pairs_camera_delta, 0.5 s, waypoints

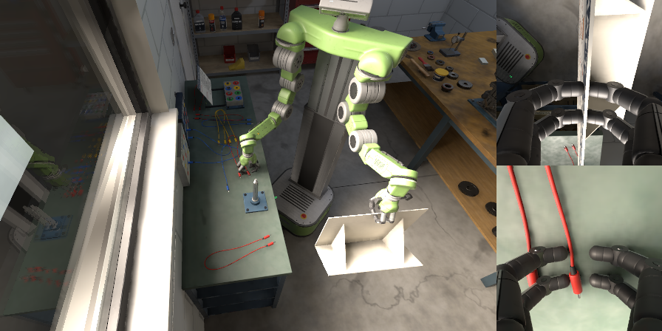R 0 33 1582, 1 63 78, 96 -23 18, 22, tips 19 -19 131, 18 19 130, -18 19 130, -18 -19 131. L 539 206 1125, 1 63 77, 10 77 -63, 0, tips 18 13 129, 18 -2 129, -18 -2 129, -18 13 130. Base. Camera 1250, -1 -63 -78

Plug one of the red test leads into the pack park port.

R: position x=+1 y=+2 z=+2 rotation rx=+0.1 ry=+0.2 rz=-0.1 grip=-13 thumb thumb_x=+0 thumb_y=+6 thumb_z=+0 index index_x=+0 index_y=-8 index_z=+0 middle middle_x=+0 middle_y=-8 middle_z=+0 ring ring_x=+0 ring_y=+8 ring_z=+0 | L: position x=+0 y=-1 z=-1 rotation rx=-0.2 ry=+0.0 rz=+0.0 thumb thumb_x=+0 thumb_y=-10 thumb_z=-5 index index_x=+0 index_y=+16 index_z=-14 middle middle_x=+0 middle_y=+17 middle_z=-16 ring ring_x=+0 ring_y=-18 ring_z=-12 | base forward=+0 left=+0 turn_left=+0.0
